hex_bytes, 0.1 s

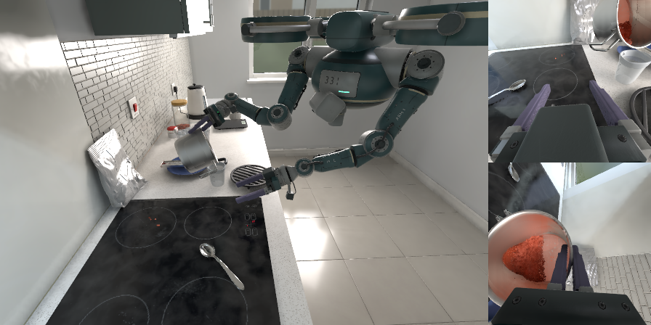R -192 329 832, -60 30 -74, -48 -88 3, 8. L -24 484 679, -93 38 -2, -2 0 100, 80. Camera 565, -1 48 88, 100 2 0

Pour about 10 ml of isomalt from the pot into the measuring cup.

8027FD7F67E38087F3FFF800800800800800800000
